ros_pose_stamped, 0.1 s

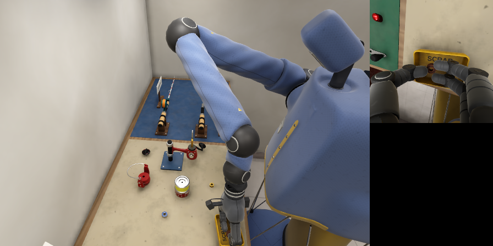R 284 321 25, -7 19 -98, 33 -92 -20, 9, tips 0 -19 159, 15 14 160, -15 12 161. Camera 327 718 781, 22 -76 -61, -96 -28 0
pose: {position: {x: 0.2835, y: 0.3205, z: 0.0253}, orientation: {x: -0.980, y: -0.171, z: 0.021, w: 0.100}}
gripper: {position: 0.0091}
thumb: {thumb_x: 0.0000, thumb_y: -0.0189, thumb_z: 0.1592}
index: {index_x: 0.0152, index_y: 0.0135, index_z: 0.1605}
middle: {middle_x: -0.0152, middle_y: 0.0118, middle_z: 0.1605}

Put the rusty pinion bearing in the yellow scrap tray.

pose: {position: {x: 0.2829, y: 0.3212, z: 0.0186}, orientation: {x: -0.980, y: -0.170, z: 0.021, w: 0.101}}
gripper: {position: 0.0056}
thumb: {thumb_x: 0.0000, thumb_y: -0.0179, thumb_z: 0.1582}
index: {index_x: 0.0152, index_y: 0.0125, index_z: 0.1595}
middle: {middle_x: -0.0152, middle_y: 0.0104, middle_z: 0.1604}
